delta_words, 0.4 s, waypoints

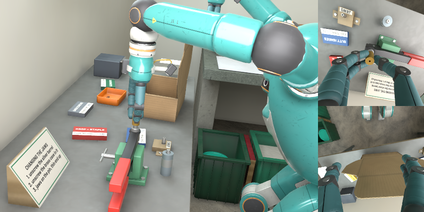R 199 201 1286, 0 100 0, -23 0 -97, 126, tips 0 -75 146, 12 74 147, -12 74 147. L -19 344 838, 0 100 0, 13 0 -99, 7, tips 0 13 145, 12 -12 146, -12 -11 146. Base. Camera 480, 4 35 93, 99 -10 0

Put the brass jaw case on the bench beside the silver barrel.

R right 0 L right 2 up 1 away 2 tipaway 1 ccw 52 close 7t500486494i500511495m500509497 B500500500
